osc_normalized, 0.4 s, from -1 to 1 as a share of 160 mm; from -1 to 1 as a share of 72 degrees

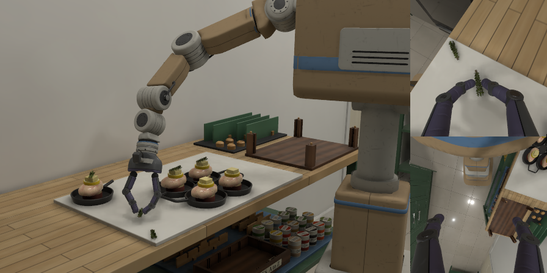R 281 30 536, 0 0 -100, 0 100 0, 126, tips 0 -74 146, 0 74 147. L -329 553 46, -44 -12 -89, -27 96 0, 10, tips 0 13 146, 0 -14 146. Base. Camera -1359 -126 544, 88 42 -24, 43 -90 0

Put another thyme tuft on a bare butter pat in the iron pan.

[0.013, -0.002, -0.002, 0.000, 0.000, 0.000, -1.00, 0.000, 0.000, 0.000, 0.000, 0.000, 0.000, 0.520, -0.251, 0.207, 0.000, 0.000, -0.214, 1.00, 0.000, 0.000, 0.000, 0.000, 0.000, 0.000, 0.000, 0.000, 0.000]
